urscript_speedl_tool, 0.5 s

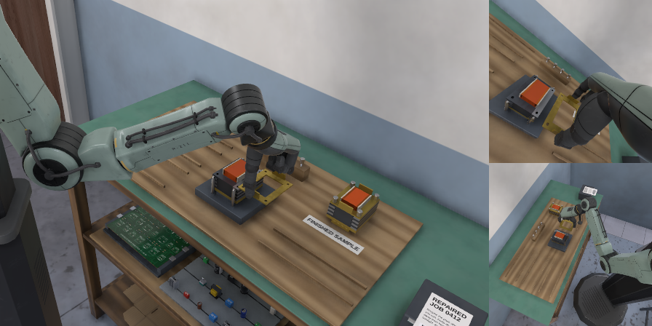R 101 614 780, 1 100 0, 65 0 76, 61, tips 20 2 149, 19 111 150, 8 53 76, -14 51 67. Base. Camera 744, 5 59 80, 100 -9 0

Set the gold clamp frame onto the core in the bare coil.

speedl(in_tool([0.167, 0.035, -0.017, 0.00, 0.00, 0.01]), a=5)
rq_move(155)
set_thumb([0.000, 0.000, 0.000])
set_index([0.000, 0.000, 0.000])
set_middle([0.000, 0.000, 0.000])
set_ring([0.000, 0.000, 0.000])
set_base([0.000, 0.000, 0.000])
